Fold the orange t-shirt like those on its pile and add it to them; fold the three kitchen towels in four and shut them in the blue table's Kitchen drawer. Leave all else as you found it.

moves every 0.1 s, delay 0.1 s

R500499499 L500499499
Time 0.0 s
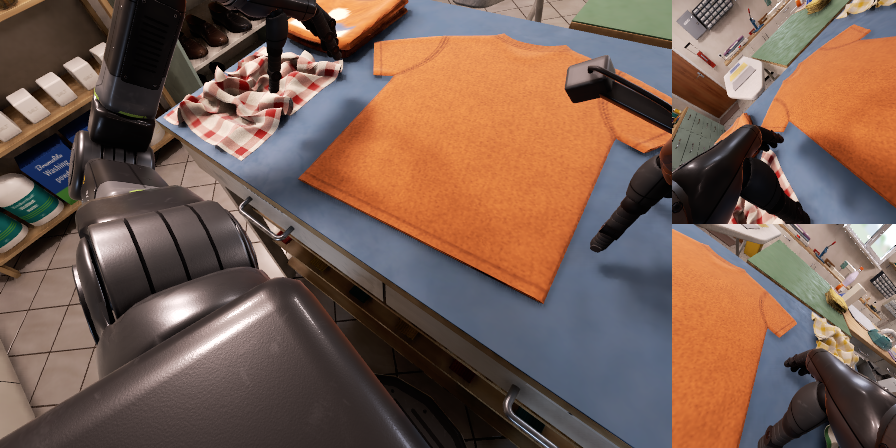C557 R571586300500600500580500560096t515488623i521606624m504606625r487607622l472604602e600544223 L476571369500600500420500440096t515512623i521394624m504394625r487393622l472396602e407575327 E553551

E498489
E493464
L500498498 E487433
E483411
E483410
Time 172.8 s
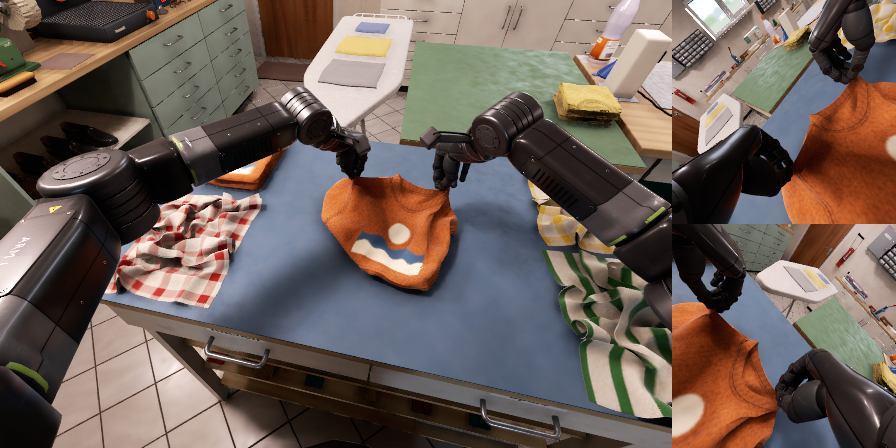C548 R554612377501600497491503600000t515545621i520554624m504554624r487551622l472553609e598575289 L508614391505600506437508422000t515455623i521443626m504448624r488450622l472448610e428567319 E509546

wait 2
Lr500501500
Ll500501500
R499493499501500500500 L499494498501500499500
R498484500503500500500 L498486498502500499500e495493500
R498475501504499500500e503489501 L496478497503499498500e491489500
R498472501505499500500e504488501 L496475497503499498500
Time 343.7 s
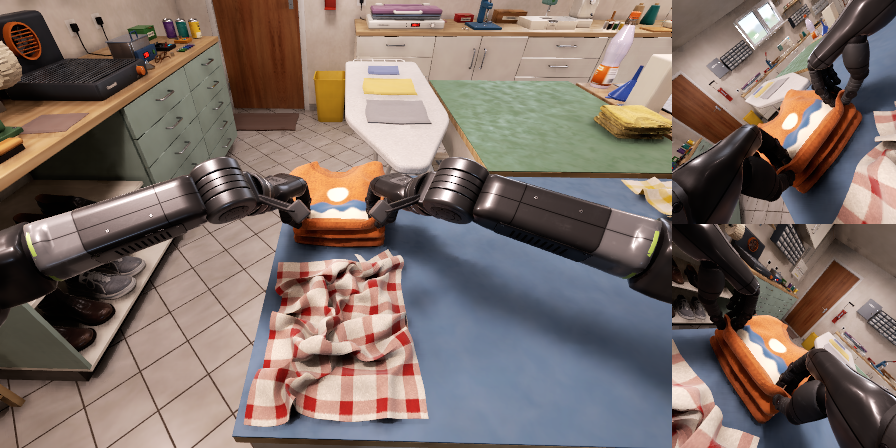C540 R519602372489596525459473587004t517538624i521558625m504558625r487553622l472555609e600563294 L481602372511596525460527413004t517462624i521442625m504443625r487447622l472445610e399566295 E500534

Rm500503501r500507500 L501498497r500493500l500495499
R500498497t498491500i500506500m500506500r500507500l500507500 L500498496t499508500i500494500m500493500r500492500l500494500
R500498497499500500500t499497500i500503500m500503500r500503500l500504500 L500497497499500501500t499504500i500497500m500496500r500496500
R500498497t500495500i500506500m500507500r500506500l500507500 L500498497t500505500i500495500m500495500r500494500l500492500
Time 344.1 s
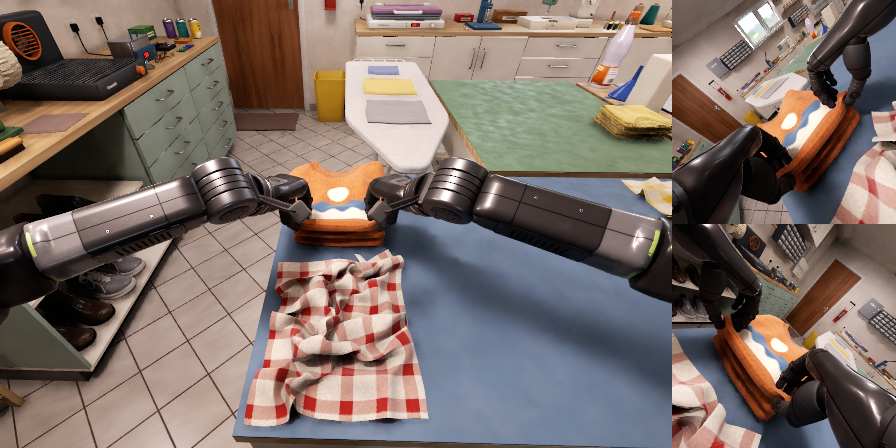C540 R519602371489596524459473587017t515531624i521563625m504563625r487562622l472564609e600563293 L481602371511596524460527413017t515469624i521437625m504437625r487437622l473438609e399566294 E500534

R500498497t500499500i500502500m500502500r500503500l500503500 L501497497t500502500i500498500m500498500r500497500l500495500
R500497496t500495500i500504500m500505500r500506500l500506500 L500498496t500505500i500495500m500495500r500494500l500494500
R500497496t500498500i500501500m500501500r500502500l500502500 L499497496t500502500i500498500m500498500r500498500l500497500
R500497496t500494500i500505500m500505500r500505500l500506500 L499497495499500500500t500505500i500495500m500495500r500495500l500495500
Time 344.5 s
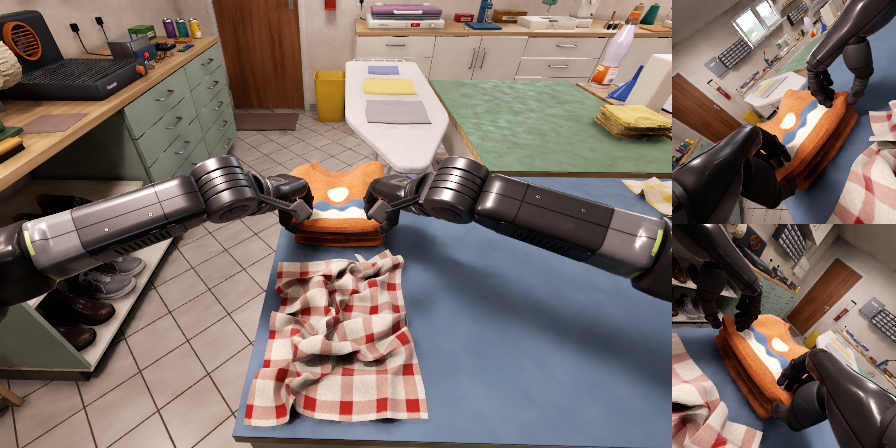C541 R519601370489597523459474588025t515527624i521567626m504568625r487568622l472569609e601563293 L481601370511597523459526412026t515473624i521433625m504432625r487432622l473430609e399565294 E500534

R500498496499500499500t500498500i500501500m500501500r500501500l500502500 Lt500503500i500498500m500498500r500498500l500497500
R500497496t500494500i500506500m500505500r500506500l500506500 L500497496t500506500i500495500m500495500r500495500l500495500
R500497496t500498500i500502500m500501500r500502500l500501500 L499497496t500502500i500498500m500498500r500498500l500498500
R500497496t500494500i500506500m500506500r500506500l500506500 L499497495t500505500i500494500m500495500r500494500l500495500
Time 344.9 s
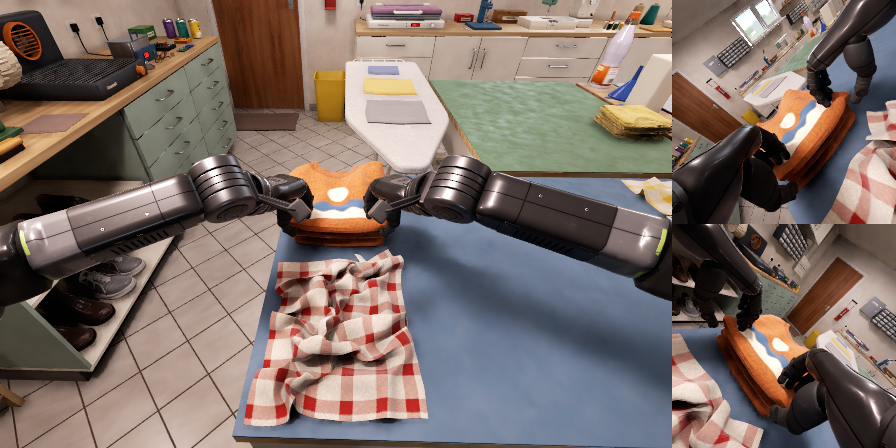C540 R519601369490597523459475588034t514522624i521572626m504571625r487572622l472574609e601562293 L481601369510597522459525412035t515478624i521428625m504428625r487428622l473425609e398565294 E500534

R500496496499500500500t501498500i500501500m500502500r500501500l500501500 L499497495t500502500i500498500m500498500r500498500l500498500
R501494496t501496500i500504500m500504500r500504500l500504500 L499494495499500501500t500504500i500497500m500496500r500496500l500496500
R501491495499500500500t500498500i500501500m500501500r500501500l500501500 L498490495498500501500m500498500l500498500
R502486495499500499500t500497500i500502500m500502500r500502500l500502500 L498486495i500498500m500498500
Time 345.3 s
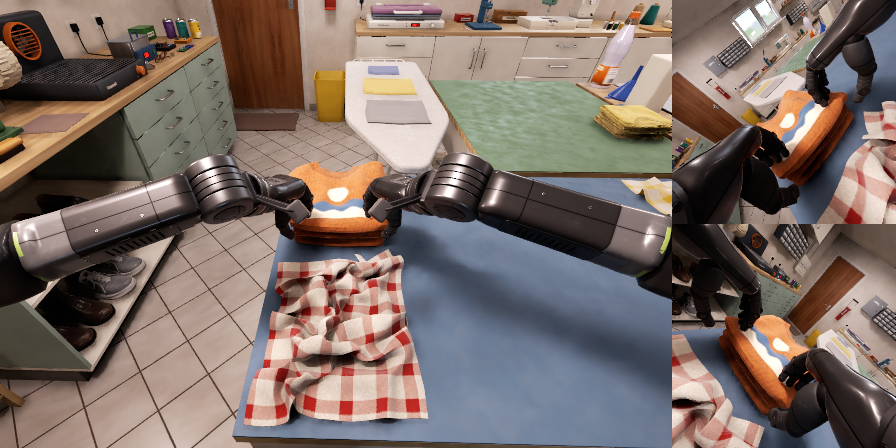C540 R520600367490597522459476588042t515519624i521575626m504575625r487576622l472578609e602561293 L480599367510597522459524412042t514482624i521425625m504424625r487424622l473422609e398564294 E500534

R503482494498500499500i500501500m500502500r500502500l500502500 L497483495498500501500t501502500m500499500l500499500
R504479494e502486499 L496480494
R504480493498500499500 L495480493
R505480492499499499500 L495481491499501501500
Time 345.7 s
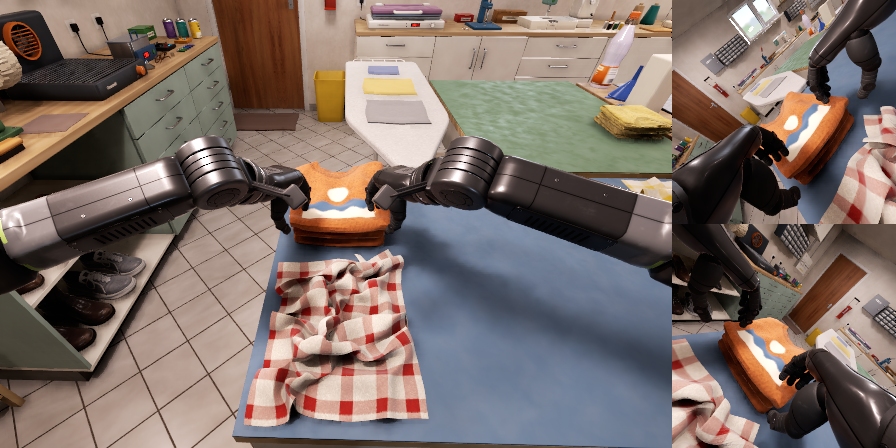C540 R521593365491598520459478588045t515517624i521577626m504578625r487578622l472580609e603557292 L479593365509598520459522411046t515484624i521423625m504423625r487423622l472420610e396560293 E500534

R505482490498499499500 L494482490498502501500e495487497
R506483487498498499500 L493482488498502501500
R507482485498498499500 L492482486498501501500
R509482483498498499500 L491482483498501501500
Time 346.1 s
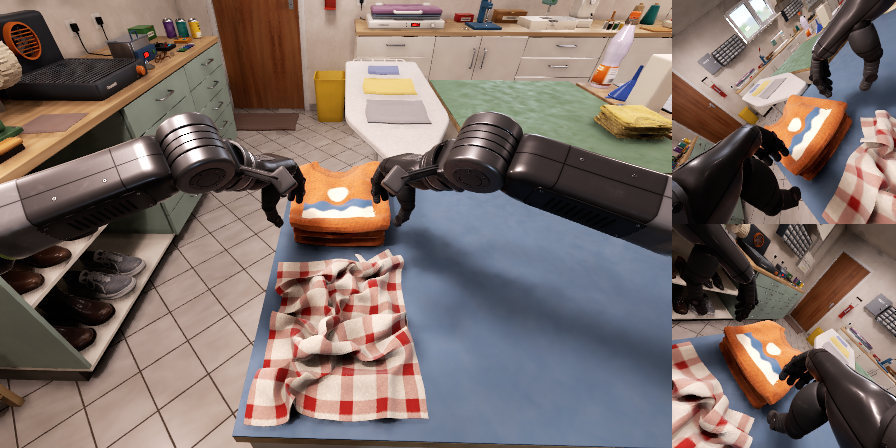C541 R523586361492598517457481588046t515516624i521577626m504578625r487578622l472580609e605553290 L476586361508598517457519412046t515484624i521423625m504423625r487423622l472420610e394556291 E500534

R509482482 L490482481498502501500
R510483480498499499500 L488482480498502501500
R511482478498498499500 L488482479498502501500
R513482477498498499500 L486482477498501501500
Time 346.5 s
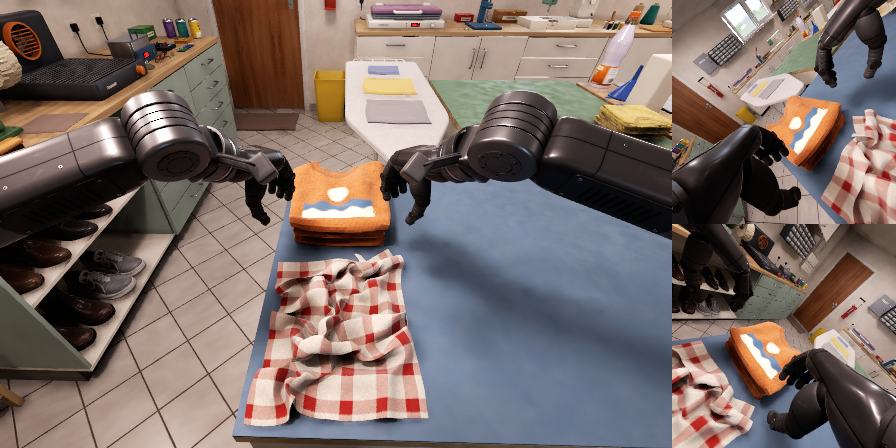C540 R527580354493599515455484588046t515516624i521577626m504578625r487578622l472580609e610550286 L472580354507599515455517412046t515484624i521423625m504423625r487423622l472420610e389552288 E500534

R512483477498499499500 L487483476498501501500
R508488484 L491488484
L496495493499501500500
L499499499
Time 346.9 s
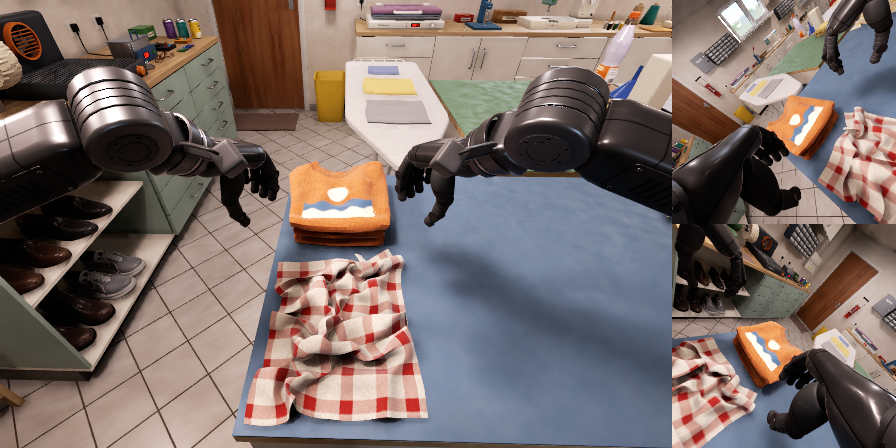C540 R531575347493599513454486588046t515516624i521577626m504578625r487578622l472580609e613548283 L468575347507599513454515412046t515484624i521423625m504423625r487423622l472420610e385551285 E500534

hold
hold
R500499498500499500500
B499500500
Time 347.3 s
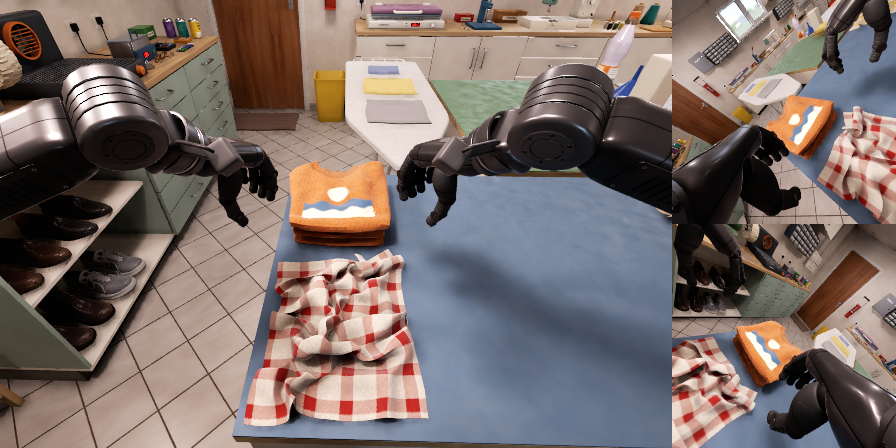C541 R531575347494599512454486588046t515516624i521577626m504578625r487578622l472580609e613548283 L468575347507599512453514413046t515484624i521423625m504423625r487423622l472420610e385551284 E500534

B491498499
B477494498
B461491496
B450489495
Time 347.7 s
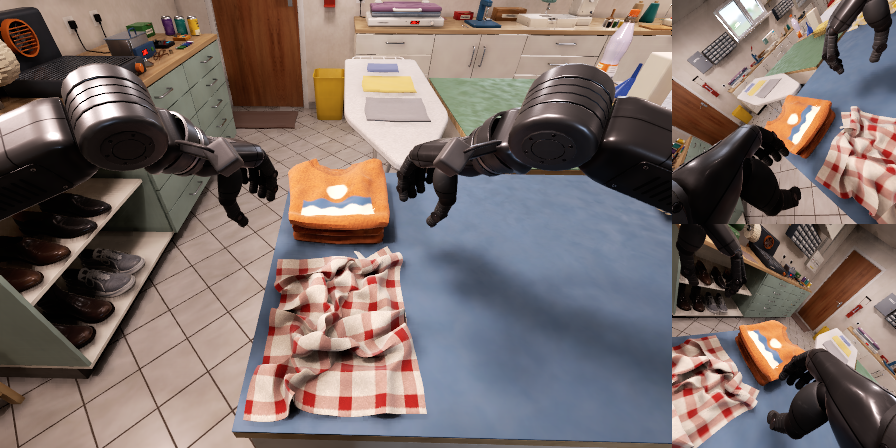C541 R531575346494599512453487587046t515516624i521577626m504578625r487578622l472580609e615548277 L468575346507599512453514413046t515484624i521423625m504423625r487423622l472420610e387550279 E500534

B445488494
B449488494
B460491495
B476494498
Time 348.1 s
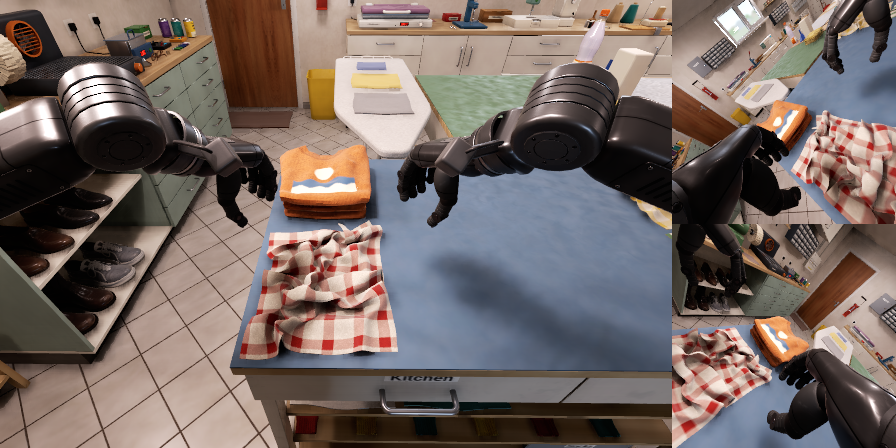C540 R531574348493599513453485587046t515516624i521577626m504578625r487578622l472580609e613549283 L468574348507599513453515413046t515484624i521423625m504423625r487423622l472420610e386551285 E500534

hold
hold
hold
hold
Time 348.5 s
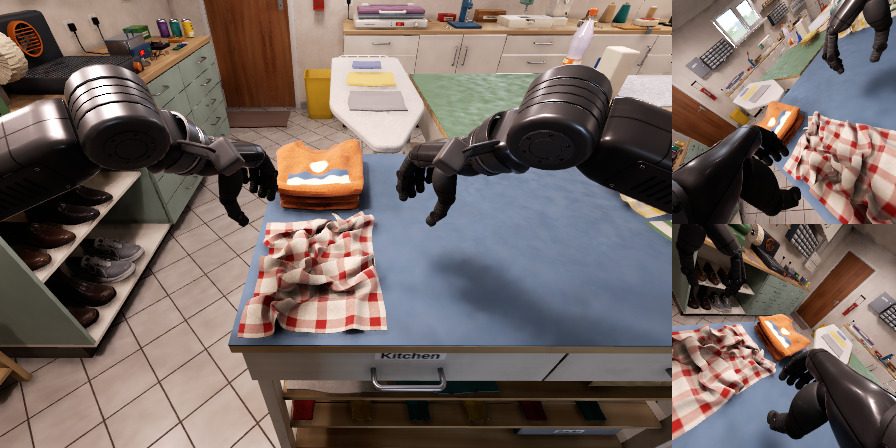C541 R531575348493599512453486587046t515516624i521577626m504578625r487578622l472580609e613549283 L468575348507599512454514413046t515484624i521423625m504423625r487423622l472420610e386551284 E500534

hold
hold
hold
hold
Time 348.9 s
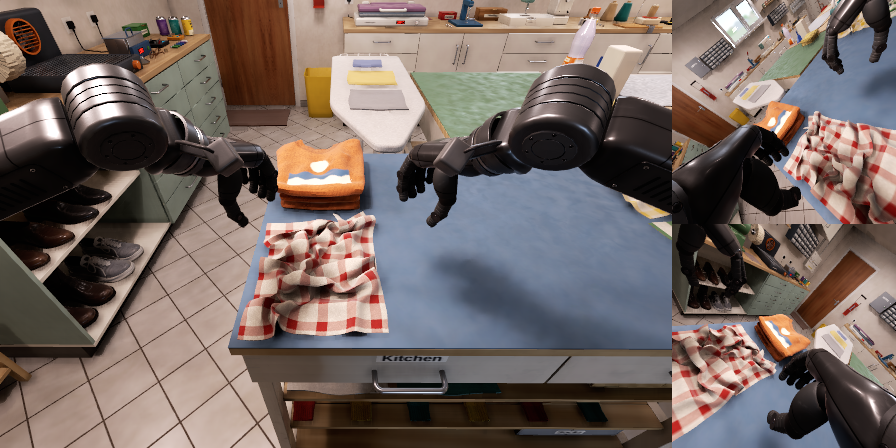C540 R531574347493599513453486587046t515516624i521577626m504578625r487578622l472580609e613548283 L468574347507599513453514413046t515484624i521423625m504423625r487423622l472420610e385551285 E500534

hold
hold
hold
R495506491500501500500t500501500m500499500r500499500l500499500 L499506491500499500500t500499500
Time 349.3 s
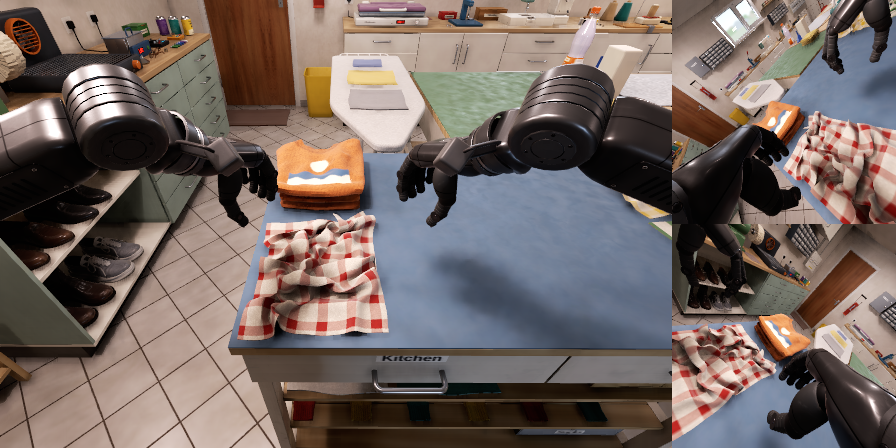C541 R531575347493599512453486587046t515516624i521577626m504578625r487578622l472580609e613548283 L468575347507599512453514413046t515484624i521423625m504423625r487423622l472420610e385551284 E500534

R491513485499503500500i500499500r500498500l500498500 L499513484499497500500r500501500l500501500
R487519480499504499500m500498500 L498519479499496501500t500495500i500503500m500501500
R487517481499504499500m500499500 L498518479499496501500t500498500i500502500m500502500r500502500
R487518481499504499500t500505499i500497499m500499499 L498518479499497501500t500496500i500502500m500501500r500501500l500501500
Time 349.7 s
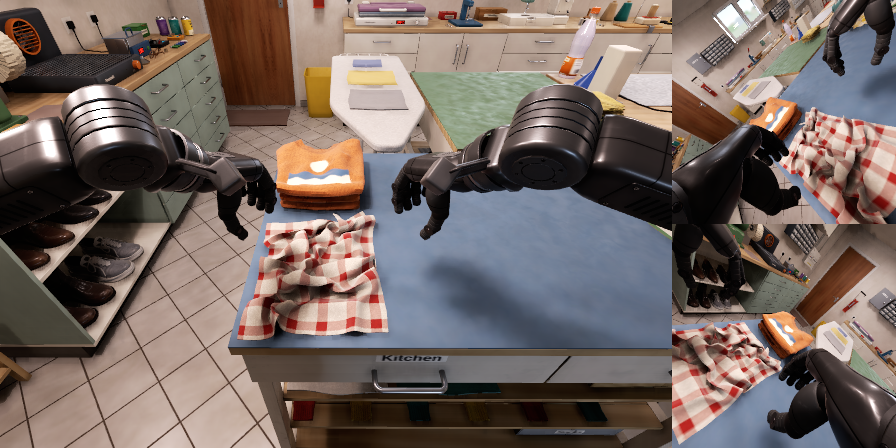C540 R527580342494599512456487589044t515517624i521576626m504576625r487576622l472578609e612550284 L468580342506599512457513411042t515481624i521424625m504423625r487423622l472421609e383553282 E500534

R487518481499504500500t500502500i500498500m500498500r500499500l500499500 L499518479499497500500t499500500m500502500r500501500
R487519480499504500500t500504500i500498500 L499518479499497500500t500497500i500502500m500501500r500501500l500502500
R488518480499504500500t500500501r500498500 L498518479499496500500t500501500i500501500m500502500r500502500
R488518480499503499500l500499500 L498518479499496501500r500501500
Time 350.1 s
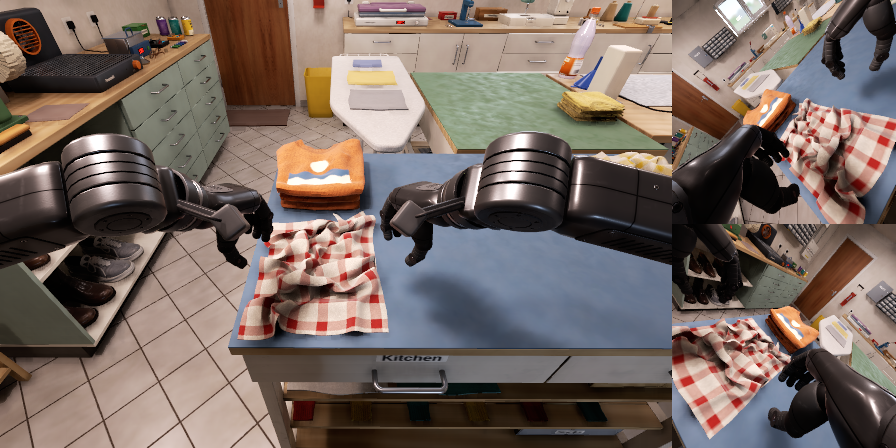C540 R522588335495599511461488592038t515521624i521574625m504574625r487576622l472578609e610553286 L467587334505599511461512409039t515479624i521426625m504425625r487425622l472423609e381556279 E500534

R487518481499504499500t499500500r500498500l500498500 L499519478499496501500t500501500i500501500r500501500l500502500
R487518481499504500500t500500499m500499500e490504509 L499518479499496501500t500496500i500502500r500501500
R487518481499504500500t500502500l500498500 L499518479498497500500t500498500i500501500m500501500r500502500
R488518480499503499500t500501500i500499500m500498500r500499500 L499518479498497500500t500497500i500502500
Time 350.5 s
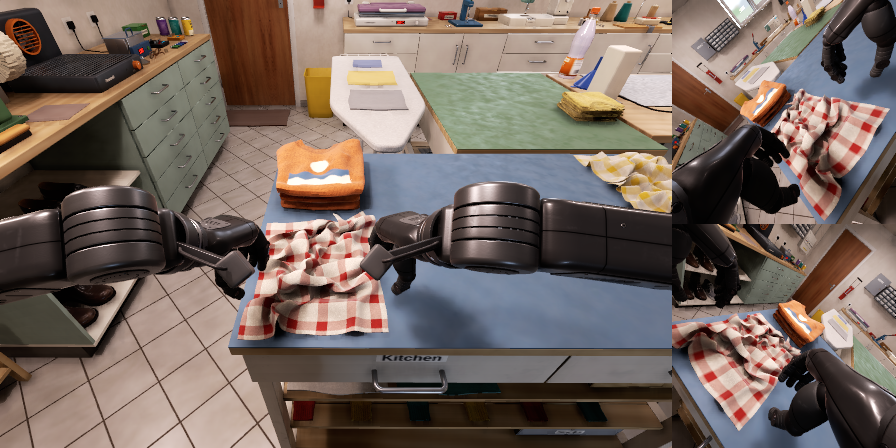C540 R517595328496599510466490594038t515521624i521573625m504574625r487574622l472576609e606555290 L466595326504599510466511407037t515479624i521428625m504426625r487426622l472425609e379559278 E500534

R488517481499503499500m500499500 L499518480499497501500t500501500i499500500m500501500
R492511487 L499511487i500499500
L500504494500499500500i500499500
hold
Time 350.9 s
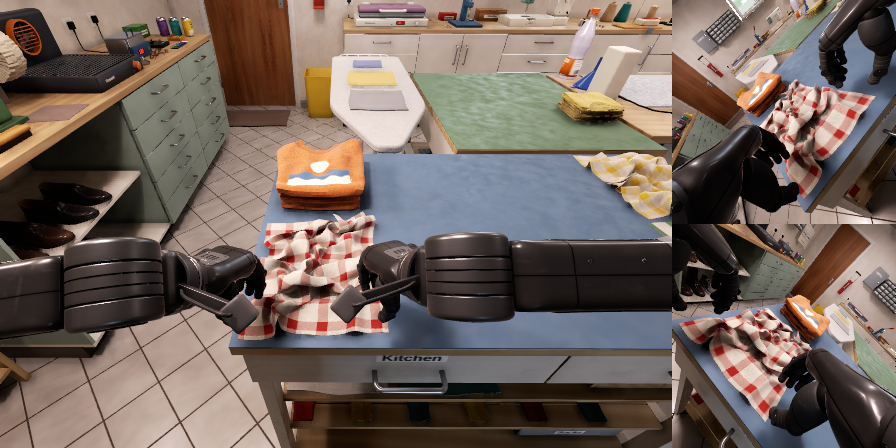C540 R514601322497600509469491595036t515522624i521573625m504572625r487573622l472575609e602557293 L466601320503600509469509406036t515479624i521428625m504427625r487427622l472425609e379562277 E500534

hold
hold
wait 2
R501499500
hold
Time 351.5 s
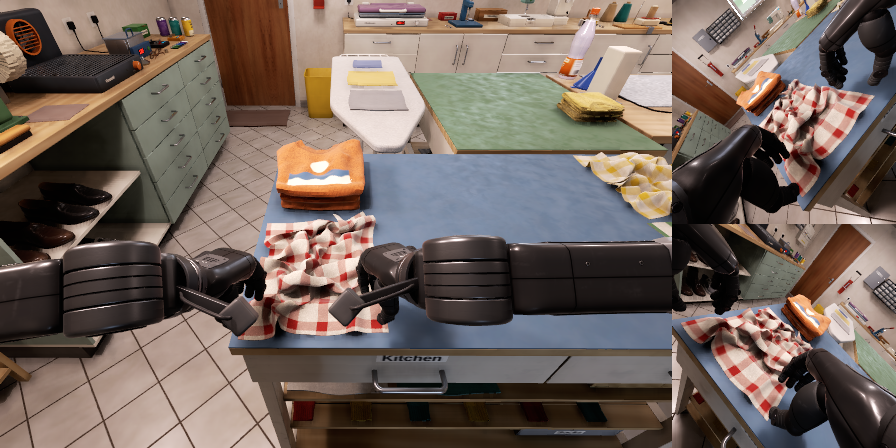C540 R514601322497600509469491595036t515522624i521572625m504572625r487573622l472575609e602557293 L466601320503600509469509405036t515479624i521428625m504427625r487427622l472425609e379562277 E500534

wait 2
E500508
E500530
E500555
E500570
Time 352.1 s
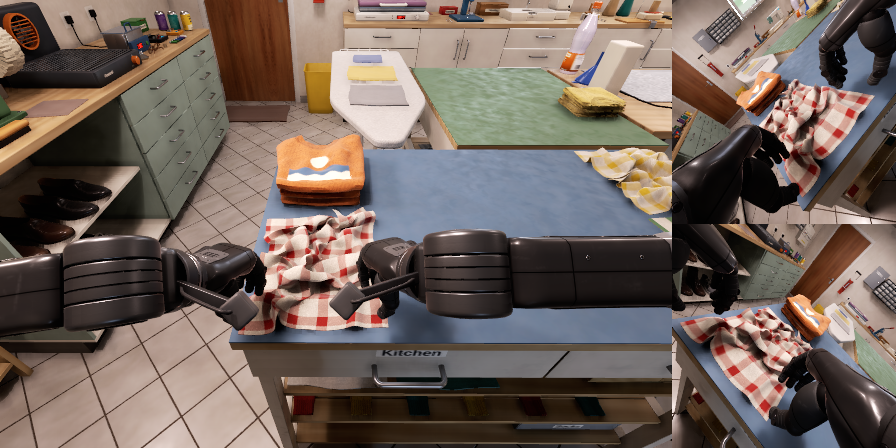C544 R514600323497600509469491595036t515522624i521573625m504572625r487573622l472575609e602556293 L466600320503600509469509405036t515479624i521428625m504427625r487427622l472425609e379560277 E500538

E500561
hold
hold
hold
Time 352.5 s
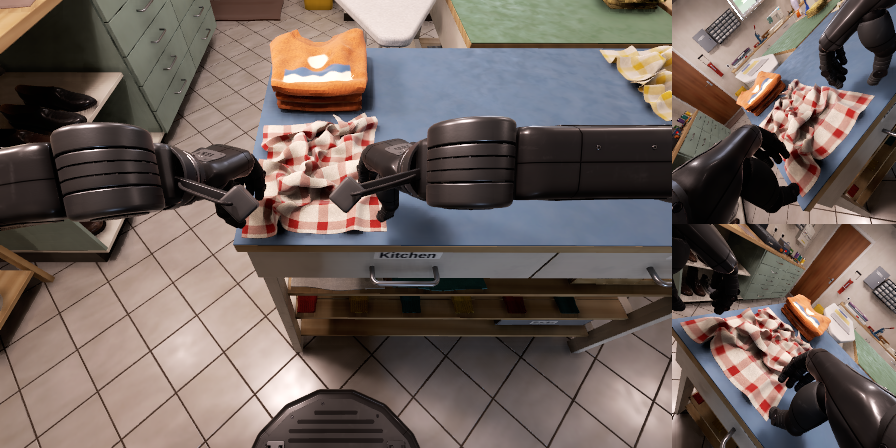C557 R514595326497600509469491595036t515522624i521573625m504572625r487573622l472575609e602552296 L466595323503600509469509405036t515479624i521428625m504427625r487427622l472425609e379556280 E500551

hold
hold
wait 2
R501506499499501500500 L500506499499500501500e500499501
R501513500 L500513499
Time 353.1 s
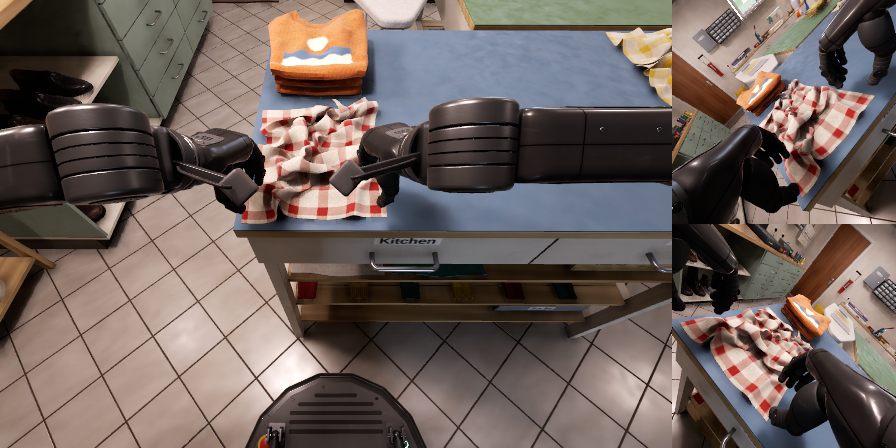C558 R514595326497600509470491595036t515522624i521573625m504572625r487573622l472575609e602552296 L466596323503600508469509405036t515479624i521428625m504427625r487427622l472425609e379555280 E500552

R501519500499500500500 L500518500
R501518500499500500500 L500517499499500500500t500499500i500501500l500501500
R501517500499500499500 L500516499
R501515500499500499500 L500515499499500500500
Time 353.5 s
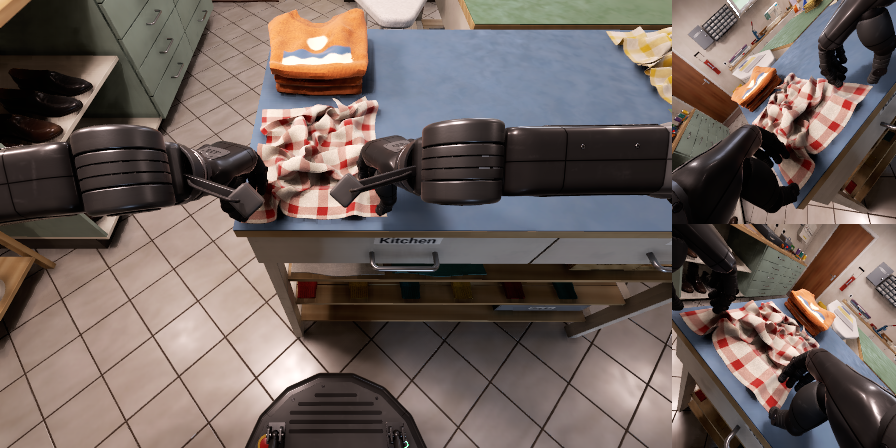C558 R514603326498600507470493595036t515522624i521572625m504572625r487573622l472575609e602556296 L466602323502600507469507405036t515478624i521428625m504427625r487427622l472425609e379558280 E500552

R501513500 L500514499499500501500
R501511500499500500500 L500511500499500501500
R501508500498500500500 L501507500
R501504500t500502500i500498500m500498500r500498500l501498500 L501504500499500500500t500499500i500501500m500502500r500502500l500502500
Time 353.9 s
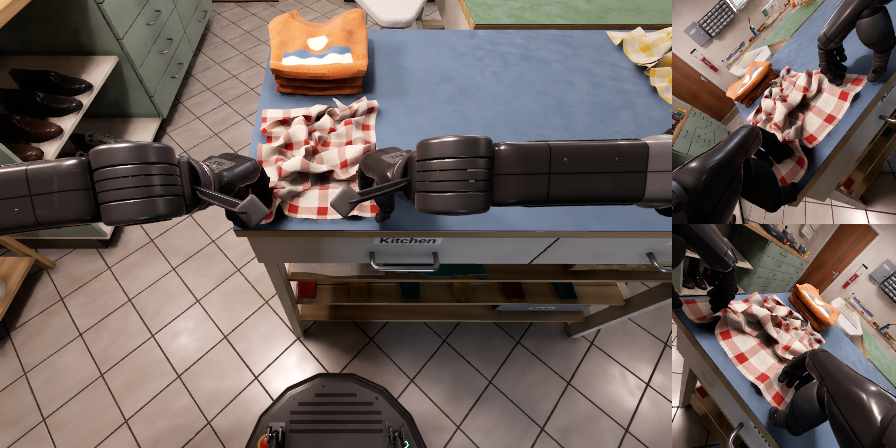C558 R514607327498600505470495595036t515522624i521572625m504572625r487573622l472575609e602558296 L465607323501600505469505405035t515478624i521428625m504427625r487427622l472426609e379560280 E500552

R500502500t500505500m500499500r500495500l500495500 L501502499499500500500t500497500i500502500m500501500r500506500l500506500
Rt501509498i500496499m500498499r500494500l500494500 L500501499t500492499i500504500m500502500
R500501501t501513497i499494499m500496499r500495500l500495500e499497501 L500501500t501488498i500506499m500502500r500504500
R501500502t501508498i500496499m500497499r500497500l500497500 Lt501491498r500502500l500502500
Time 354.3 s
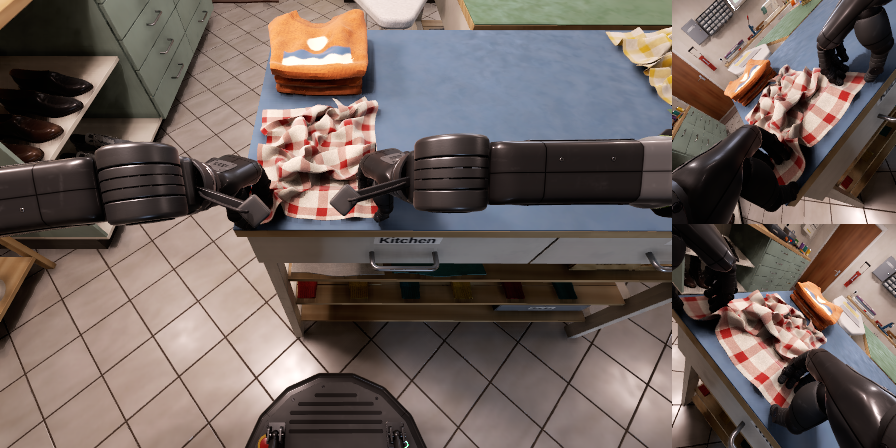C558 R514608327499600504470496595024t516529623i521568625m504570625r487567622l472569609e602558296 L466608324501600504469504405028t515474624i521432625m504430625r487433622l472431609e379561281 E500552

R501499502t500507499i500496500m500497500 L500500502t501490498i500505499m500503499r500503500l500503500
R501499502t500505499i500496500m500497500r500498500l500498500 Lt500493498i500504499m500504499r500503500l500503500
Rt500505499r500498500 L500499500t500494499
R500499501t500505499i500496499m500497500r500497500l500497500 L500499500t500496499i500503499m500503500r500502500l500502500
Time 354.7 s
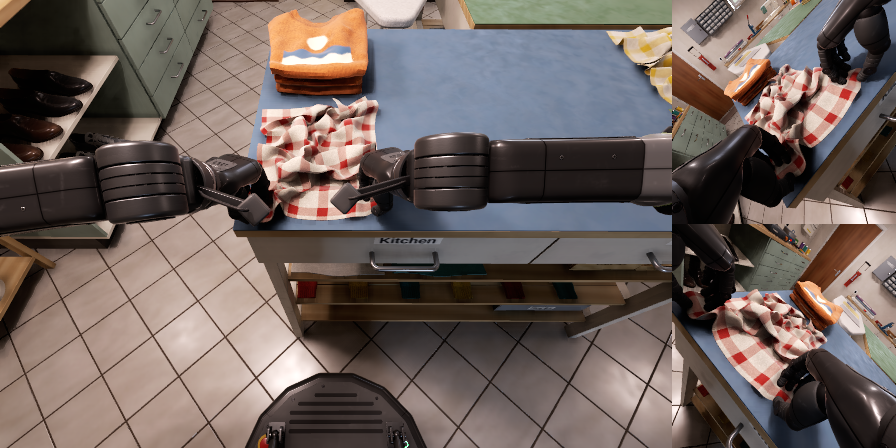C558 R514608328499600504470495595013t516537622i521563624m504566624r487564622l472567609e602558296 L465608324501600504469504405012t516463621i521438624m504434624r488436622l472434610e379561280 E500552

Ri500497499m500497499r500497500l500497500 L500499501m500502500r500502500l500502500
R500499501t500503500m500497500r500497500l500497500 L501499502t500498500i500503500m500502500r500502500l500502500
R500499501t500502500i500498500r500497500l500497500 Lt500498500m500502500r500502500l500502500
R500499501t500502500i500498500m500498500 L501498501t500498500i500502500r500502500l500502500
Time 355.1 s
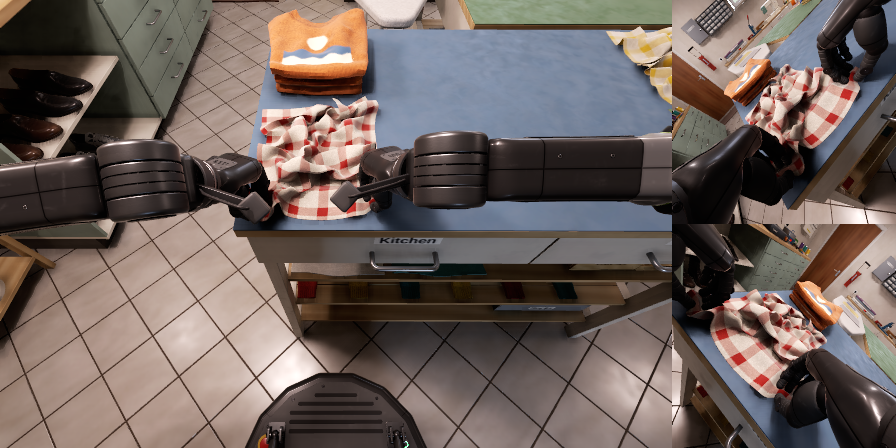C558 R514608328499600504470495595006t516540621i521560624m504563624r487561622l472563609e602558296 L466608325501600504469504405007t516461621i521441624m504436624r488439622l472436610e380561281 E500552

R500499501t500503500i500497500m500498500r500498500l500498500 L500498501t500497500i500502500m500502500r500502500l500502500
R501499501t500503499m500498500r500498500l501498500 L500499502i500502500m500502500r500502500l500502500
R501499501t500504499i500497500m500498500r500498500 Li500502500m500502500r500502500l500502500
R501499501t500504499i500496499m500497500r500498500l500498500 L500499501t500497499i500503500m500502500r500502500l500502500
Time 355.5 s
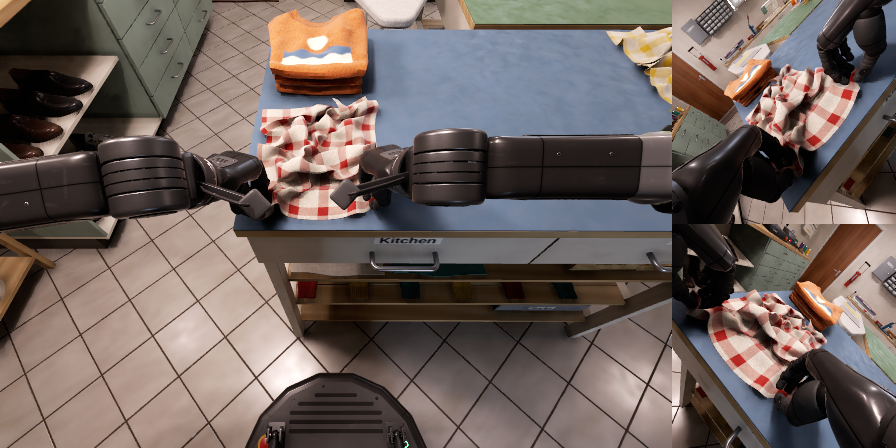C558 R514608329498600504470495595003t516541622i521559624m504561624r487558622l473560609e602558296 L466608326501600504469505405003t516458621i521442624m504438624r488441622l472439610e380561281 E500552

R500499501t500504499r500498500l500498500 L500499501m500502500r500502500l500502500
R500499501t500504499i500496499r500498500l500498500 Lt500497499i500503499m500502500r500502500l500502500
R500499501m500498499l500498500 L501499501m500502500r500502500
Ri499496499r500499500 Lt500497499i500503499l501502500
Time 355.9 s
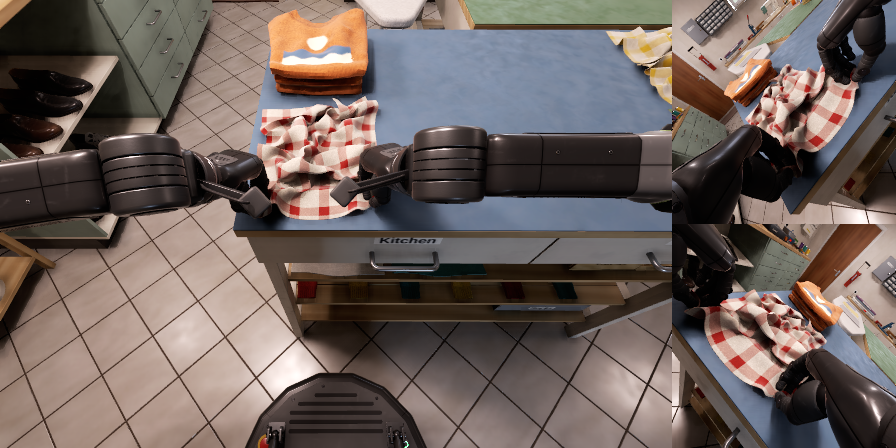C558 R514608330499600504470495595000t516543622i521558624m504558624r487556622l472558609e602558296 L466608326501600504469504405001t516458621i521443624m504440624r488444622l472441609e380561281 E500552

Rt500504499r500499500
hold
Ri500496499l500499500 Li499504499r500501500
R500500500m500498500r500499500 L500499500t500496499
Ri500495499
Rt500505499 Lm500501500
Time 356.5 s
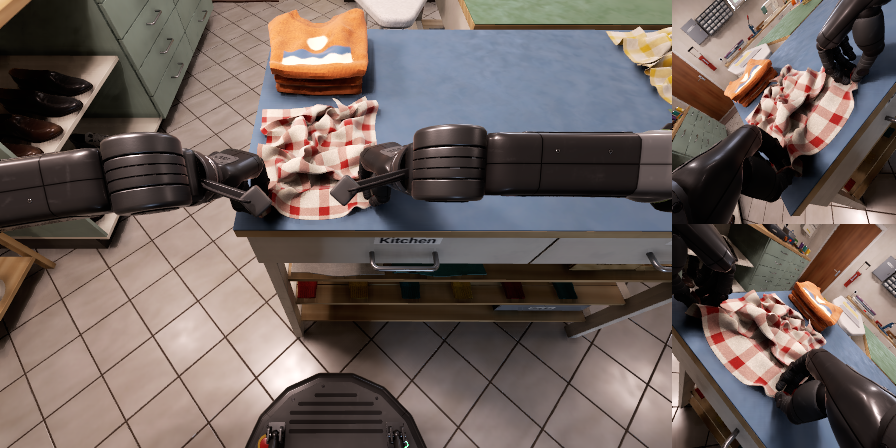C558 R514608330498600504470495595000t516543622i521558625m504558624r487555622l472557609e602558296 L466608327501600504469504405000t516458621i521443624m504441624r488445622l473443609e380561281 E500552

Rr500499500l500499500 Lm500502500
Ri500495498 Ll500501500
Rt501506498i500494498m501497499r500499500l500499500
Rr500499500l500499500 Li500505499r500501500
hold
Rm500497499 Lt500495499
Lm500502499l500501500
Li500505498r500501500
Ri499494498 Lt500494498
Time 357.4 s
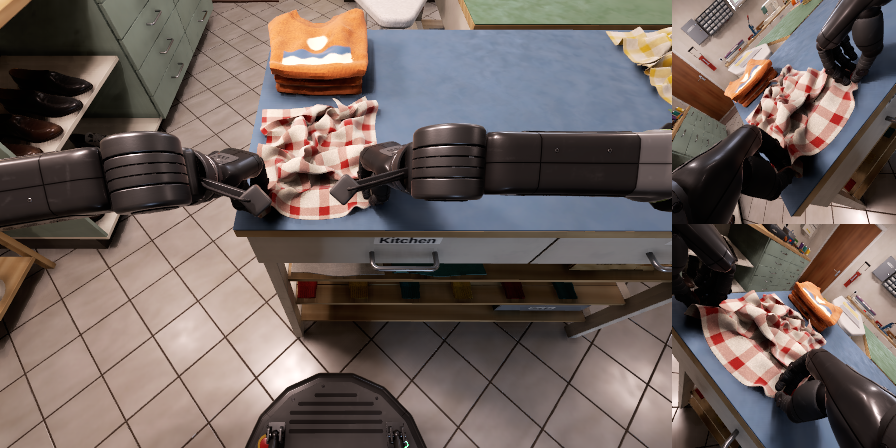C558 R514608330498600504470495595000t516543622i521557625m504557625r487553622l472555609e602558296 L466608327501600504469505405000t516457622i521444625m504443624r488447622l473445609e380561281 E500552

Li500506498
hold
hold
hold
L501500500
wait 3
R505490501501501500500 L501490502501499500500
R510481503502502500500 L501481505502498499500e501489503
R513473505503502501500r500499500 L502473507503498499500
R513473504503502501500l500499500 L502473506503498499500
